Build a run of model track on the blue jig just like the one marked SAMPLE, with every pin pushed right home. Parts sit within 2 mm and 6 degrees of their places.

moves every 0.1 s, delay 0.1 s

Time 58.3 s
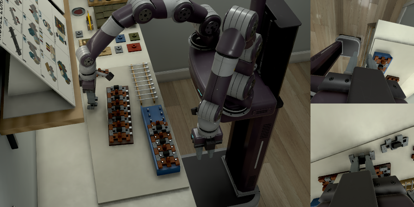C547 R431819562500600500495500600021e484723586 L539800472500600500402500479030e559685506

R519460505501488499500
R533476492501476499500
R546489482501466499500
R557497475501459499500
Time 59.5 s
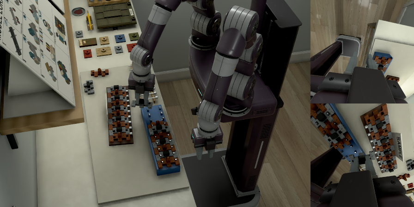C547 R487804539499600501400499506021e518698578 L539800472500600500402500479030e559685506

R521519489499484499500
R509511495499493500500
R503504499
hold
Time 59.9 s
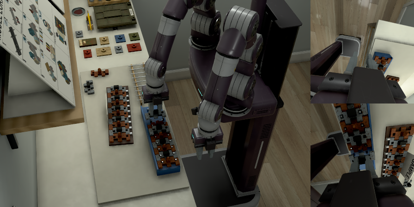C547 R497811533500600501402500479021e521701572 L539800472500600500402500479030e559685506

Re498498497 Le500501500
hold
hold
hold
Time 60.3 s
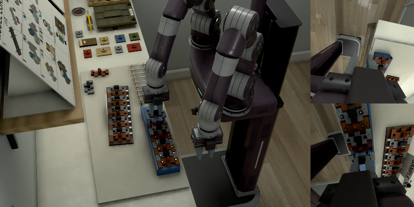C547 R497811533500600500402500479021e521700571 L539800472500600500402500479030e559685506

hold
R501502500
R502507498
R502513498
R501515499
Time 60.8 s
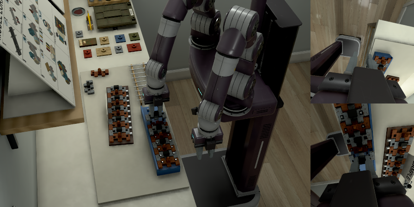C547 R497812533500600500402500479021e521701570 L539800472500600500402500479030e559685506

R501514501
R500510500
R500511500
R500511500501500500510
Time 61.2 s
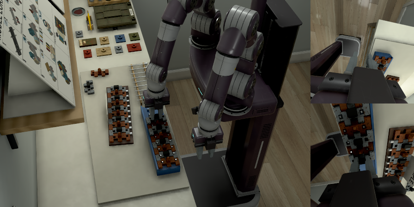C547 R498816532500600500402500479021e520704568 L539800473500600500402500479030e559685506

R501511500501500500509
R500503500
R500490502
R499483504499502500500
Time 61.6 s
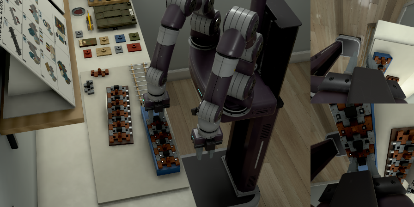C547 R498819532500600501402500479030e519705567 L539800472500600500402500479030e559685506

R494482510499509500500
R487486517500519500500
R478492527500532500500
R470497537500543500504
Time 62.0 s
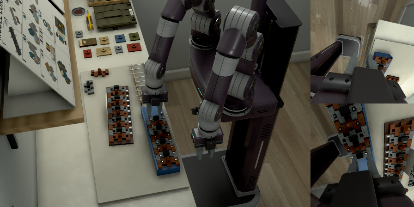C547 R495813536500600500400500492030e519701572 L539800472500600500402500479030e559685506

R465499545500552500500
R462500549500556500500
R461500549500557500500
R461500549500557500500
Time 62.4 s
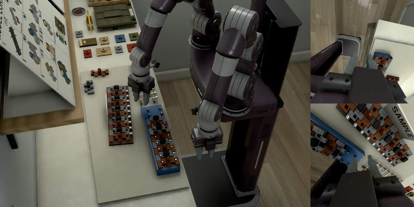C547 R481812552500600500418500557034e512699581 L539800472500600500402500479030e559685506

R461499549501557500500
R462499549501557500500
R462500549501557501500
R461500550501558501500
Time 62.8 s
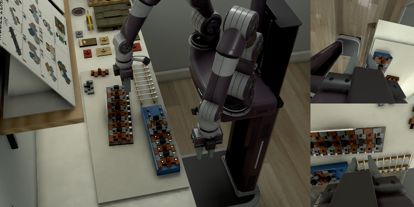C547 R465812571501600500486500599034e503700592 L539800472500600500402500479030e559685506

R461500550500558501500
R461499549500557501500
R462499548501556501500
R463500547501555501500
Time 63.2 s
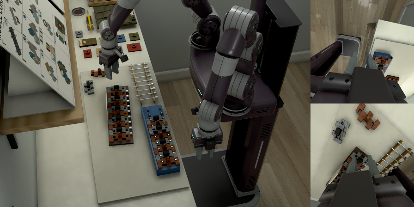C547 R449812591501600499563500578034e495704602 L539800473500600500402500479030e559685506

R469505540501546501500
R476510532500536501500
R484515520500523501500
R492517510501512501500
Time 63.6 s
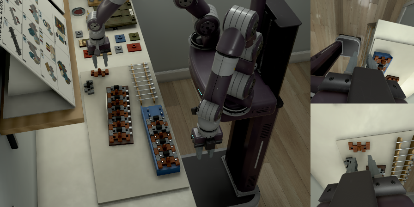C547 R436814607501600499598499522034e487710611 L539800473500600500402500479030e559685506

R497512504501504501500
hold
hold
hold
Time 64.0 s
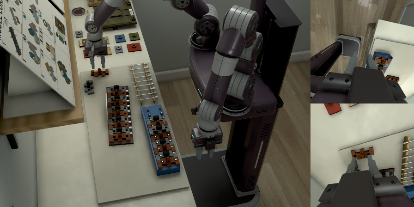C547 R433819610500600500599500511034e484714612 L539800473500600500402500479030e559685506

hold
R501499500
hold
R502499499
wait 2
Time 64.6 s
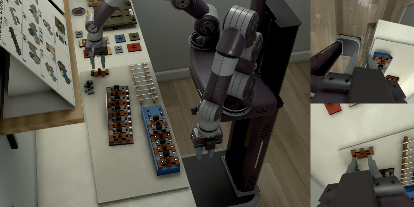C547 R433819610500600500599500511034e484714612 L539800473500600500402500479030e559685506

hold
R501503501
R502509502500501500500
R502515502
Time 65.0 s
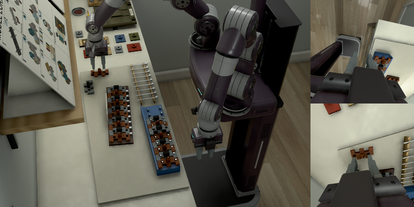C547 R434820610500600500599500511034e484714612 L539800473500600500402500479030e559685506

R502517501
R501512500
R501506500500500501466
hold
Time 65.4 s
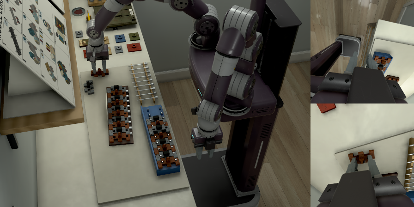C547 R434826610500600500599500510033e482718612 L539800473500600500402500479030e559685506

hold
hold
R501498500
R501491500
R501482499500499500500
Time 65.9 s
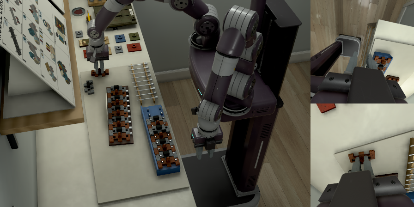C547 R434826610500600500599500510013e482718612 L539800473500600500402500479030e559685506

R505470496500493500500
R511463490500486500500
R519469480500474499500
R527481471501462499500
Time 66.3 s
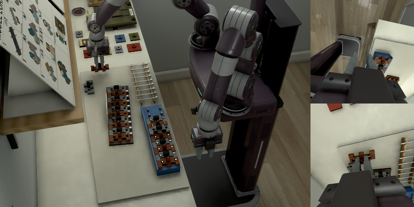C547 R436816608499600500598501520013e487711611 L539800473500600500402500479030e559685506

R532493464501452499500
R536498460500446499500
R538499458500444499500
R539499458500444499500
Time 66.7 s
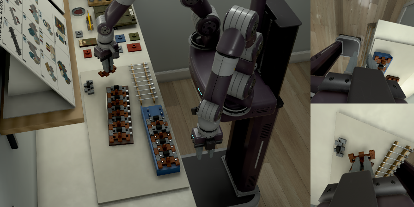C547 R448811594499600501567500574013e495703604 L539800473500600500402500479030e559685506

R539499458500444499500
R539500458500443499500
R538500458500444499500
R538500458500443499500
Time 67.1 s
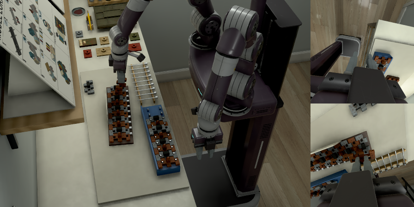C547 R463811577499600501493499600013e504699595 L539800472500600500402500479030e559685506

R538499458499443499500
R539499458499443499500
R539500459500444499500
R538500459500445500500
